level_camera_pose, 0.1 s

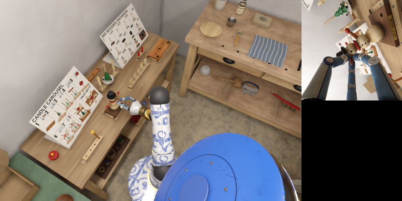R -183 1132 668, -86 14 49, -39 45 -81, 6, tips 0 -11 146, 10 6 146, -10 6 146. Base. Camera 1281, 0 86 51, 100 0 0
R454783417414514549461545419006t500500500i500500500m500500500 B500500500

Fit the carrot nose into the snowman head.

R454783417414514549461545420000t500510495i489492493m513494492
